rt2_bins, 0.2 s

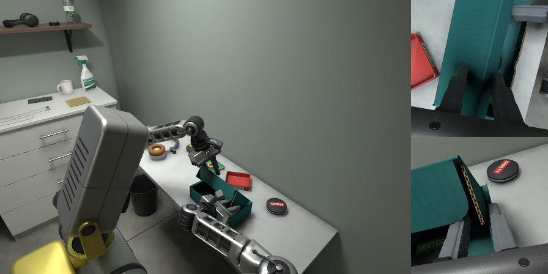R 490 -50 91, 93 -2 -38, -4 -100 -4, 24. L 500 70 152, 17 -35 -92, -98 1 -19, 29. Base. Camera -1 -457 749, 56 65 -51, 76 -65 1

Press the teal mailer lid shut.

0 119 127 128 128 128 128 199 128 128 128 128 127 128 190 128 128 128
